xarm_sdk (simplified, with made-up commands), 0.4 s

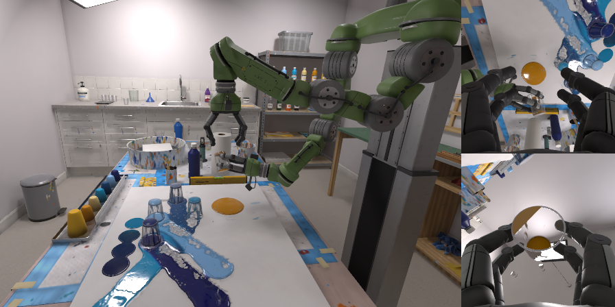R 592 -73 222, 93 -36 10, 27 84 47, 45, tips 18 -30 146, 18 31 146, -18 30 146, -18 -28 146. L 608 96 355, -3 -3 -100, 100 -6 -3, 63, tips 19 39 146, 18 -39 146, -18 -39 146, -18 39 146. Base. Camera 716 854 559, -16 -94 -31, -99 15 3
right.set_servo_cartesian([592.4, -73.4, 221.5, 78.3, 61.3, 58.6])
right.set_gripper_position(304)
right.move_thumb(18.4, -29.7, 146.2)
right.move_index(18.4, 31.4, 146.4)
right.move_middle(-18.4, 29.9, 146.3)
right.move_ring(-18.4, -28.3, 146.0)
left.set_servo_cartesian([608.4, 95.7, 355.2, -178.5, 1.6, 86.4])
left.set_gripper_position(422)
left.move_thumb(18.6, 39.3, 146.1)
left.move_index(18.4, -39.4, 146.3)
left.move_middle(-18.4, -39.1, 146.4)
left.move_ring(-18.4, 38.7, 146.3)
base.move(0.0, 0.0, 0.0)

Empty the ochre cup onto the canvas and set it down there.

right.set_servo_cartesian([611.7, -69.3, 269.3, 26.9, 67.6, 15.3])
right.set_gripper_position(203)
right.move_thumb(18.4, -20.1, 144.1)
right.move_index(18.4, 16.5, 143.4)
right.move_middle(-18.4, 16.0, 143.3)
right.move_ring(-18.4, -15.9, 143.2)
left.set_servo_cartesian([621.0, 0.8, 373.5, -178.3, 2.9, 84.7])
left.set_gripper_position(424)
left.move_thumb(18.6, 39.2, 146.1)
left.move_index(18.4, -38.9, 146.3)
left.move_middle(-18.4, -38.6, 146.4)
left.move_ring(-18.4, 38.4, 146.2)
base.move(-0.1, 0.0, 0.0)
